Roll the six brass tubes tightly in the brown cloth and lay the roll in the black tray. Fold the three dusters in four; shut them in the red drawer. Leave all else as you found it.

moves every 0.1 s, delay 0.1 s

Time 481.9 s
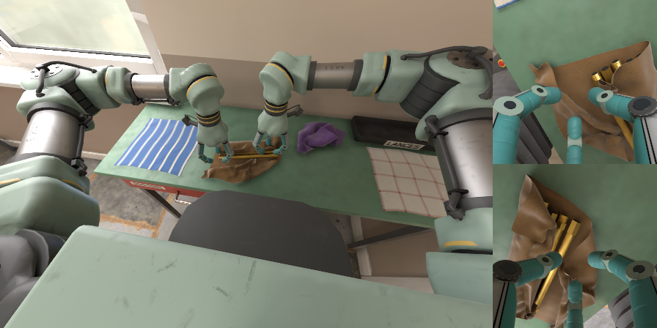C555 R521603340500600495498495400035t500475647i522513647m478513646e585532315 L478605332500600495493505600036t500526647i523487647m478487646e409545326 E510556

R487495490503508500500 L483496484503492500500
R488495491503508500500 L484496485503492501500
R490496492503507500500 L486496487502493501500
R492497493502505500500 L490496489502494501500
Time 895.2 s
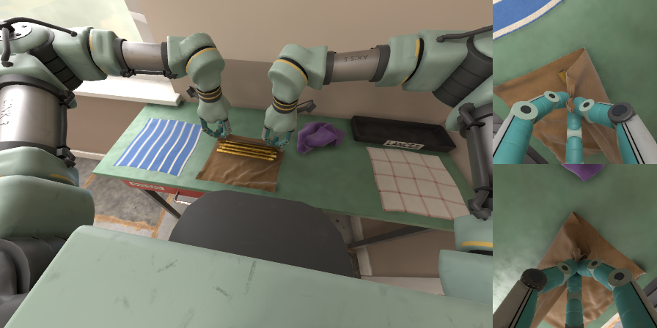C555 R526597342501599511486511402001t500495648i506507647m490505648e590523311 L480595350502599512514488598004t500504644i512492648m489493647e412528326 E510556

R499507488504500499500 L499508488504500500500
R499508488504500499500 L499509488504500500500
R499508489504500499500 L498509489504500500500
R499509489504500499500 L498510489504500499500
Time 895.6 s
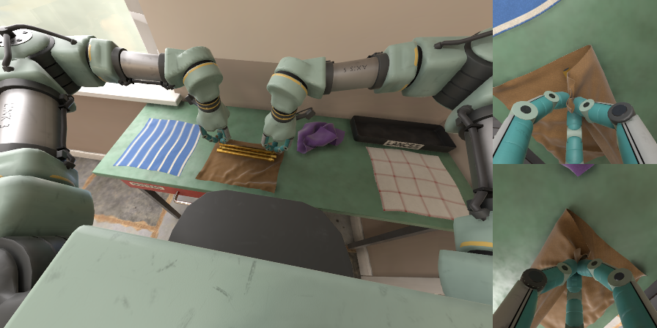C555 R526599339502599515486515402001t500495648i506507647m490505648e591525312 L480598346502599516514484598004t500504644i512492648m489493647e410530325 E510556

R499509490504500500500 L499511490504500499500
R499510490504500500500 L499511491504500499500
R499510491505500500500 L499512492504500500500
R500510491505500499500 L499512493504500500500
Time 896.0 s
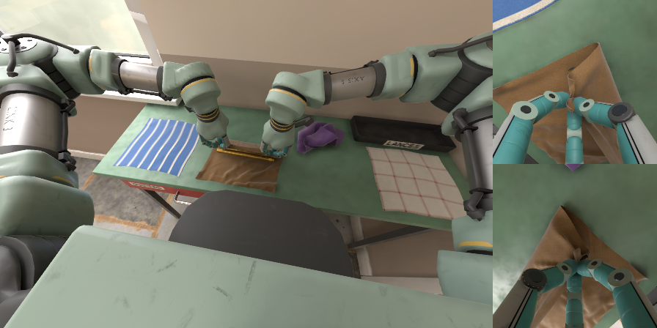C555 R525603336502598519486519403001t500495648i506507647m490505648e591526312 L479602344503598520514479597004t500504644i512492648m490493647e408533325 E510556

R500511493505500499500 L499513494504500500500
R500511494504500499500 L499513494505500499500
R500512495504500499500 L499513495505500499500
R501512495505500499500 L500513496505500499500e501507501
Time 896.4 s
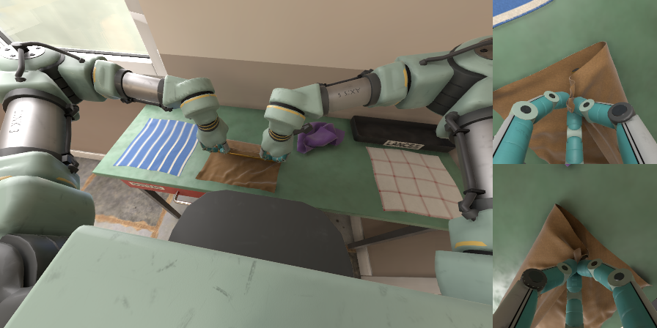C555 R525606334503597524486524404001t500495648i506507647m490505648e590528313 L479606342504597525514475596004t500504644i512492648m489493647e408536325 E510556

R501512496505500499500 L500513497505500499500
R501512496505500499500 L500513498505500499500
R501512498505500499500 L500513499504500499500
R501511499505500499500 L500513500504500500500
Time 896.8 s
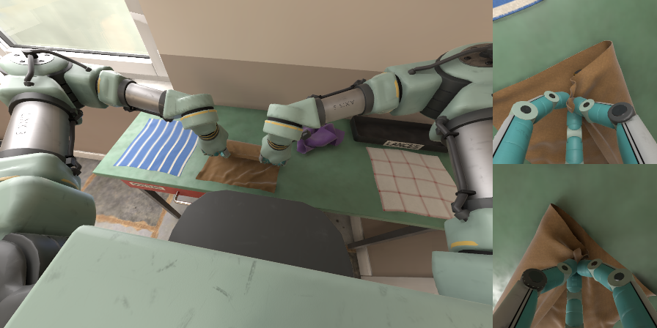C555 R525611334504596529486529405001t500495648i506507647m490505648e589530313 L479611342505595530514470594004t500504644i512492648m489493647e408538325 E510556

R502510500504500499500 L500511500503500500500
R502508500503500499500 L501508501503500500500
L500505500
R501502499
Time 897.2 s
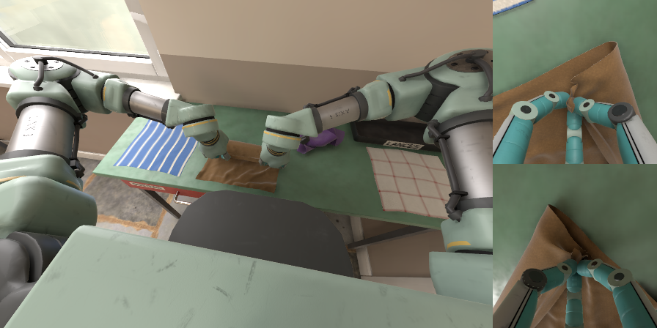C555 R525614334505594533486534407001t500495648i506507647m490505648e588533314 L479614342505594533514467593004t500504644i512492648m489493647e408541325 E510556

L500500499
hold
hold
R501500498t500528479i469478470m535481469 L500499498t500517503i505498498m494498499
R501500497t500507491i487489487m517491486 Lt500529503i513494498m485492499
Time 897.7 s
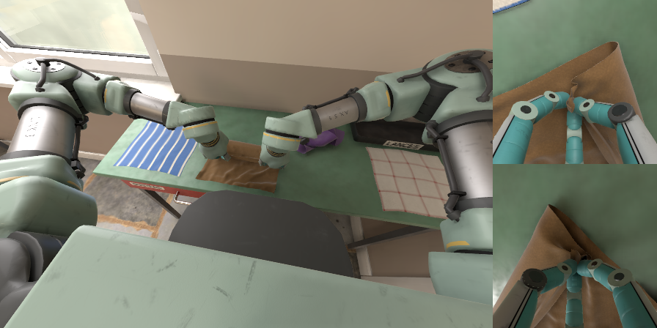C555 R525614334505594534486534407001t500495648i506507647m490505648e587533314 L479615342505594534514466593004t500504644i512492648m489493647e408542326 E510556

R501500496t500482499i512503498m492505497 L500499496t500536501i520490497m480489498
R500500496t500477499i521508499m483511499 L500498496t500518500i513493500m487492500
R500499496t500473500i524511501m481514500 L500498495t500503500i506496501m494497500
R500499496t500485501i516508502m486509502 L500498496t500497500i497501500m504502500
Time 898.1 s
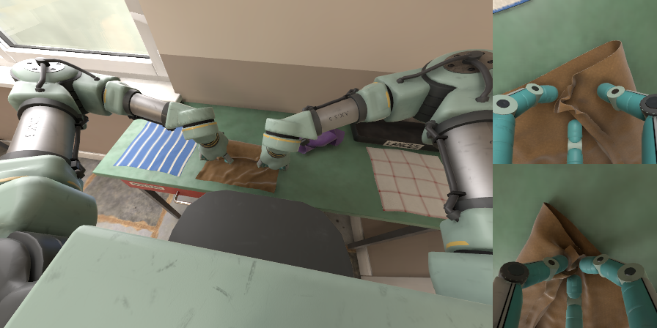C555 R526615333505594534486534407026t500478646i517510645m482510645e587533314 L479615341505594534514466593050t500537646i527485646m473484646e408542325 E510556

R500498496t500495501i506504501m495503501 L500499496t500485495i481511492m520511492
R500498496t500501501i500501501 L500499496t500474489i468519482m533519482
R499497495499500501500i499500500 L500497495499500500500t500500501i504498502m495497502
R499496494498500501500 L499495494498500500500
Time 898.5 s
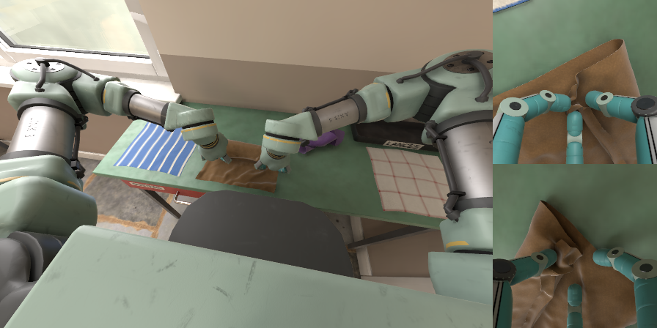C555 R525614332505594534486534407047t500468647i528516647m473516647e587533314 L478615341505594534514466593006t500517640i508497637m494497637e408542325 E510556

R498494493496500501500 L498492493496500501500i521486509m477486509
R497492491494499501500 L498491491494500501500i510493503m490494503
R496491490493500501500 L497490490493500502500t500501500
R496492488492500502500 L496491488492500501500i500499500
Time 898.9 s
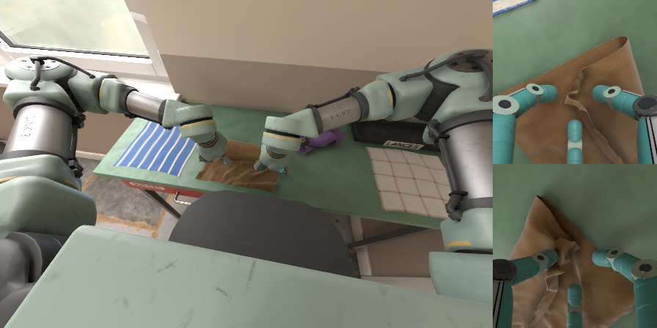C555 R525613330504595529486530406046t500469647i527516646m473515647e588533314 L478613338504596529514470594047t500531647i527484647m473484647e407541325 E510556

R495494485492500501500 L495492486492500501500i499500500
R494495483492500502500 L494494484492500501500
R493497481492500501500 L493495482492500501500i500501500
R492497480492500501500 L492496481492500502500
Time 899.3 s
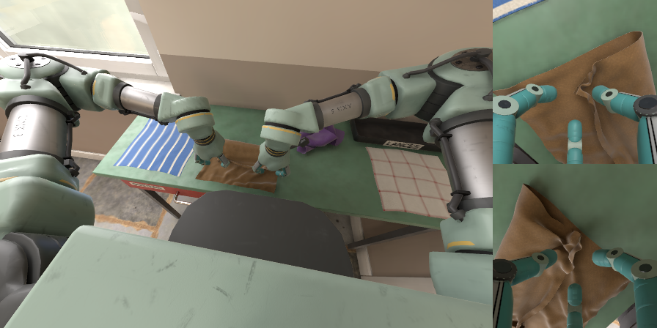C555 R523611326503598521486521403046t500469647i527516646m473515647e588532314 L476611334503598521514479597046t500531646i527484647m473484647e406539324 E510556

R492497480492500501500 L492497480492500502500
R492497480493500501500 L492497480492500502500
R494498483493500501500 L493497483493500501500
R495498486495500501500 L494497486495500501500
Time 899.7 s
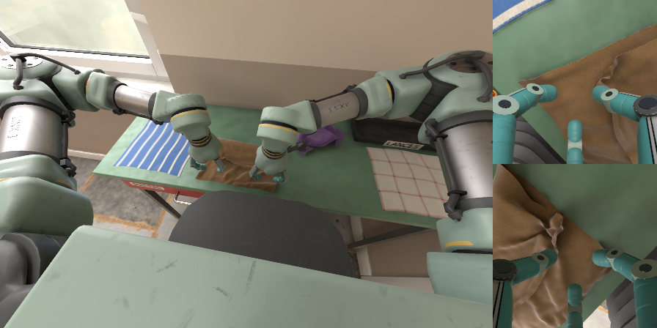C555 R520611319502599513486513402046t500469647i527516646m473515647e587533315 L473611328502599512514487598046t500531646i527485647m473484647e404539323 E510556

L497498491
R499499495
hold
hold
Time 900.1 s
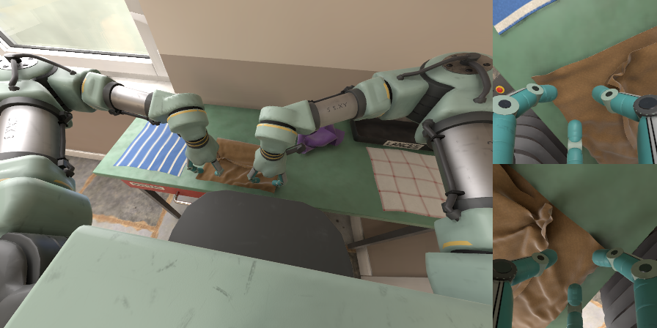C555 R519611317502600509486509401046t500469647i527516646m473515647e586534315 L472611325501600509514491599046t500531646i527485647m473484647e403539322 E510556

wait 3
R500501499 L500501499
R500503499499500501500 L500503500499500500500
R500507500 L499507500
R501509501 L499509501
R501511501499500500500 L499511501499500500500
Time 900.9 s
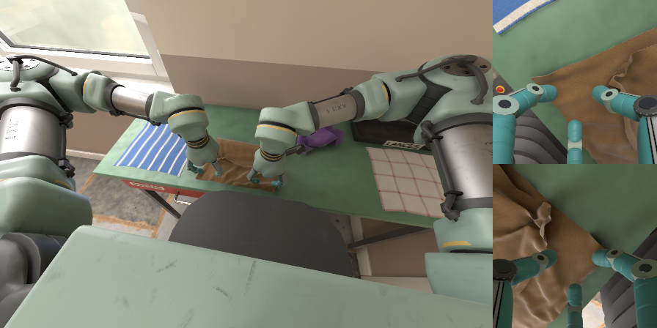C555 R519612317501600508486509401046t500469647i527516646m473515647e586535315 L472612325501600508514492599046t500531646i527485647m473484647e403540322 E510556

R501511501 L499511501
R500510500 L499510500
R500508500 L499508500
hold
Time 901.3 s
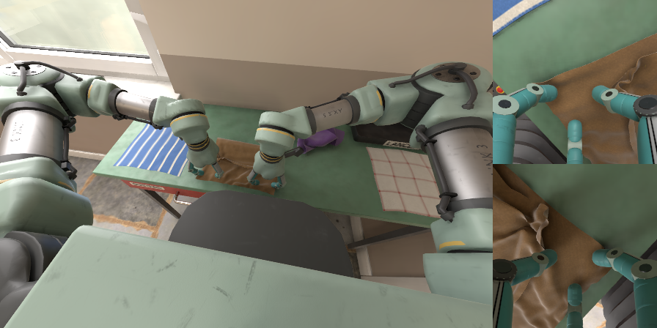C555 R519616317501600507486507401046t500469647i527516646m473515647e586538315 L471615326501600507514493599046t500531646i527485647m473484647e402542322 E510556

hold
hold
hold
Rt500506500i496498501m505497500 Lt500495500i495502500m505503500
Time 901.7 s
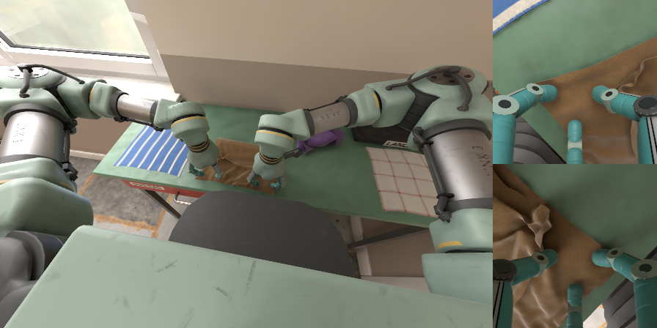C555 R519617317501600507486508401046t500469647i527516646m473515647e586539315 L471617326501600507514493599046t500531646i527485647m473484647e402543322 E510556

R500500498 L501499498
R499500498t500506500i496498500 L502499497i495502500m505503500
Rt500506500i495497500m505497500 Lt500495500i496503500m505503500
R498500498t500506500i495497500m505497500 L502499497i496503500m505503500
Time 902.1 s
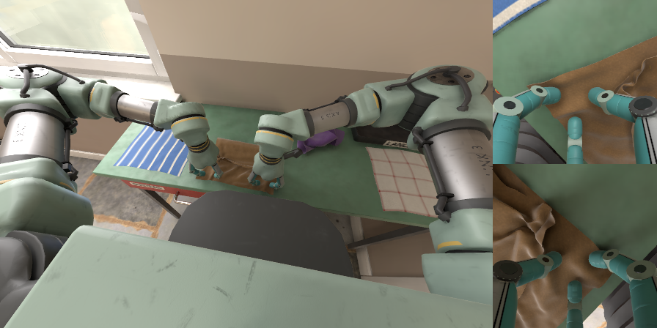C555 R519617317501600507486508401035t500475647i523513647m478513647e586539316 L471617326501600507514493599036t500526646i522487647m477487647e402543322 E510556

R499499497t500506500 L502499497t500496500i496503500m505503500
R499500497t500506500i496497500m505497500 Lt500495500i495503500m506503499
R499500497t500506500i495498500m505497500 L502499497i495503500m506503499
Rt500506500i495498500m505498500 Lt500495500i495503500m506503500
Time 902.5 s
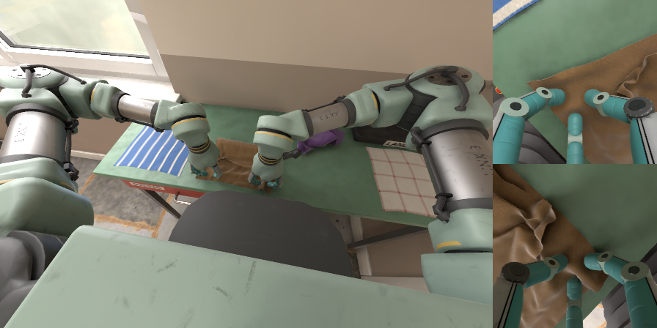C555 R518617317501600507486508401022t500483647i518510647m483509647e585539316 L472617325501600507514493599024t500520646i518490647m483490647e403543322 E510556

R499499498t500506500i496498500m505498500 L502499497t500495500i495503500
R499499498t500506500i496498500m505498500 L502499497t500495500i495503500m504502500
R499499497t500506499i496498500m505498500 L502499497t500495500i495503500m505503500
R499500497t500506499i496497500m505497500 L502499497t500495500i495503499m505503499
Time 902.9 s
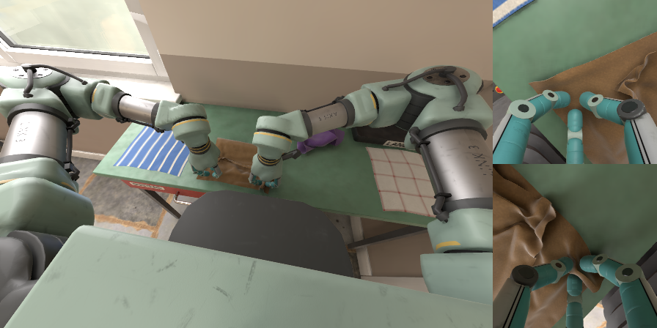C555 R518617316501600507486508401010t500490647i513507647m488507647e584539316 L472617325501600507514493599012t500514646i512493647m488493647e403543323 E510556

R499500497t500506500i496497500m505497500 L502499497t500495500i495503500m505503500
R499500498t500505500i496497500m505497500 L502499497t500495500i495503500m505503500
R499500498t500506500i495497500m505497500 L502499497t500495500i496502500m505502500
R499500498t500502499i496498499m506497499 L502499497t500495500i495503500m505503500
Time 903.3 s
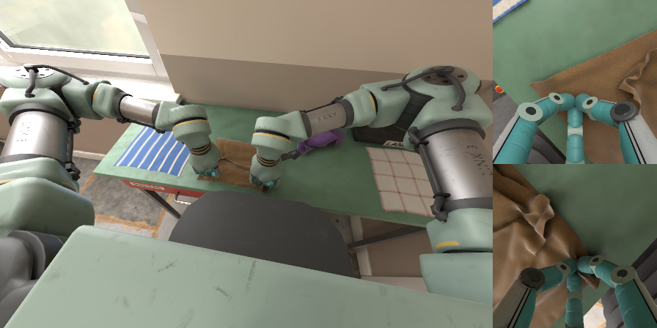C555 R517617316501600508486508401002t500494648i510506648m492504648e584539316 L473617324501600507514493599001t500509647i507496647m493496647e404543323 E510556

R499501497i498499499m507497499 Lt500494499i494503499m506503499
R499501498t500510495i490495495m510495494 Lt500493499i493504499m507503499
Rt500522488i476487484m523488483 Li495502498m505502498
Rt500532478i465481470m533482468 L501501498t500485492i482510488m518510488
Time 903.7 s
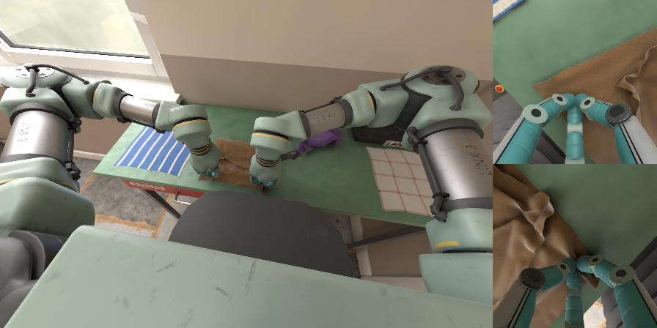C555 R517617316501600508486508401000t500494648i510505648m494503648e583539316 L473617324501600507514492599000t500508649i506497649m494497649e404543323 E510556

Rt500534474i462478464m536479462 Lt500473482i468518473m532518473
Rt500533475m535479463 Lt500466474i461523460m539523460
Ri463478465
hold
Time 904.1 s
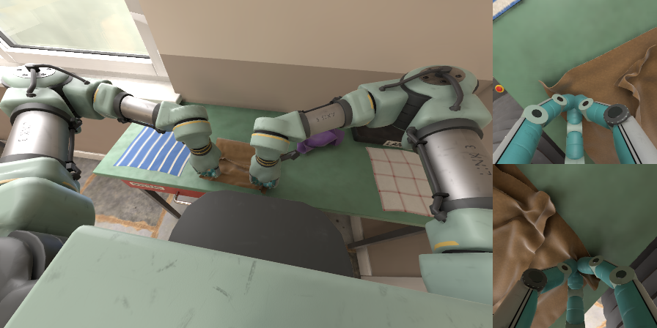C555 R517617316501600508486508401000t500495648i509506647m495504647e583539316 L473617323501600507514492599000t500505648i505497648m495497648e404543323 E510556

hold
hold
L500496499e501495500
L500493499
L500489499
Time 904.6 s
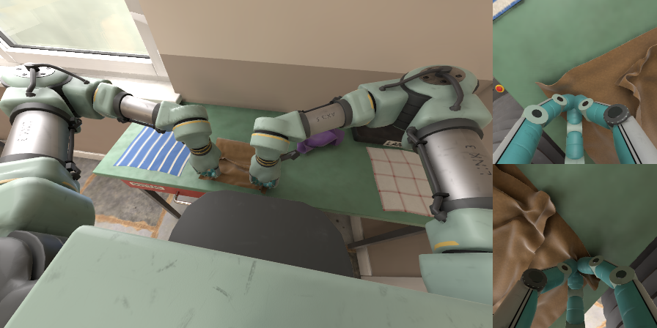C555 R517617316501600508486508401000t500495648i509506647m495504647e583539316 L473616323501600507514493599000t500505648i505497648m495497648e404543323 E510556

L500487499t500468476
L500489499
hold
Lt500499499i498501498m501501498
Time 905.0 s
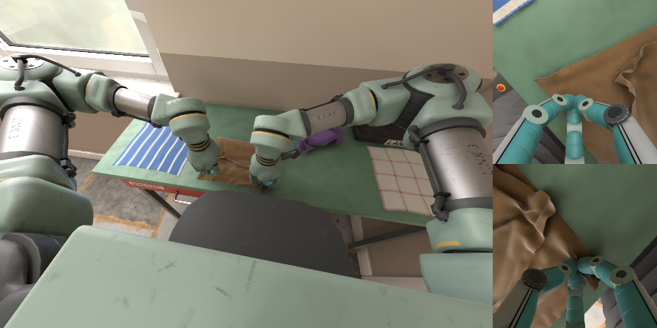C556 R511622315501600508484508402000t500495648i509506647m495504647e578545315 L468618323502600507516493598000t500505648i505497648m495497648e399546324 E510556

hold
Li499501498
Lt500489494i487508491m513508491
L501499499t500485491i482511487m518511487
Lt500488493i485509490m515509490
L502499500t500493496i491506494m509506494
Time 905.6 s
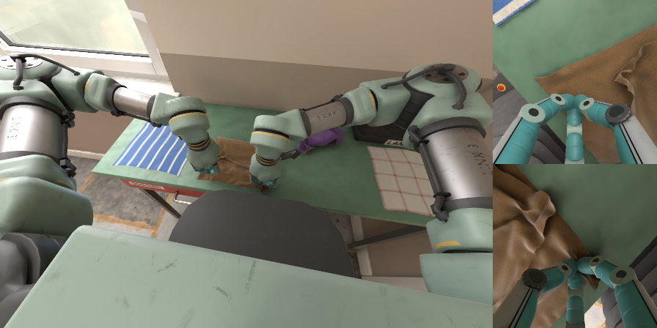C556 R511622315501600508484508402000t500495648i509506647m495504647e578545315 L468618323501600507516493598000t500506647i506496647m494496647e399545324 E510556

Lt500496498i494504497m506504497
Lm506503497
L501499499
Li494503496
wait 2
Lt500498498i496502497m504502497
L500499500t500510499i506496499m493496499
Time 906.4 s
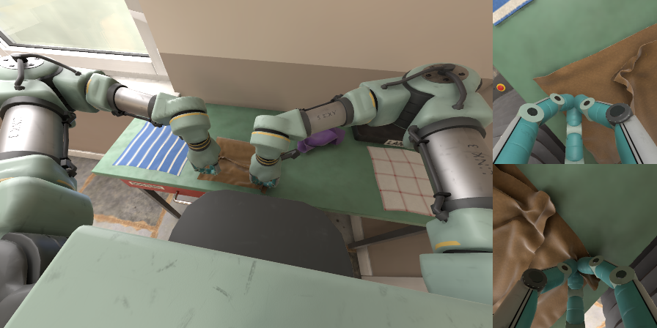C556 R511622315501600508484508402000t500495648i509506647m495504647e578545315 L468618324501600507516493598000t500507647i507496648m494496648e399545324 E510556

L499498501499500500500t500518499i518490500m482490500
L498498502t500521500i521488500m479488500
L498498502t500518500
L498498502t500510500i509495500
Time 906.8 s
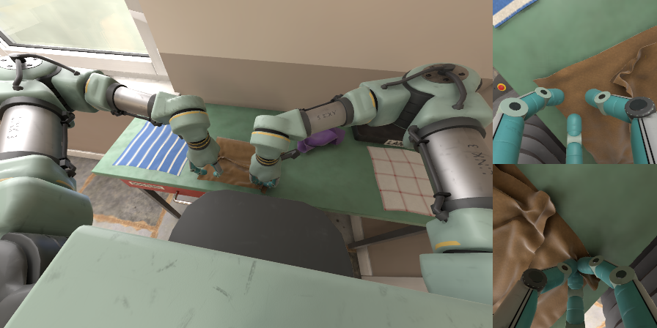C556 R511622315501600508484508402000t500495648i509506647m495504647e578545315 L468618324502600506515493599035t500525647i522487647m478487647e399545324 E510556

L498498502500500499500
L498498502499500499500t500501500m499500500
L497498502i500501500
L497498502t500499500i499501499
